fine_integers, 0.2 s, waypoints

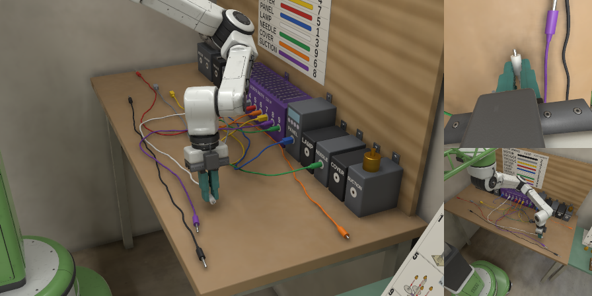R 460 -374 873, -1 -19 -98, -100 1 0, 12. Base. Camera 121 -1336 1553, 32 82 -48, 93 -37 -2
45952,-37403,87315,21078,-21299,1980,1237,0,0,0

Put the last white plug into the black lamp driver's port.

47625,-36967,89683,22576,-19833,2124,0,13,-5,0
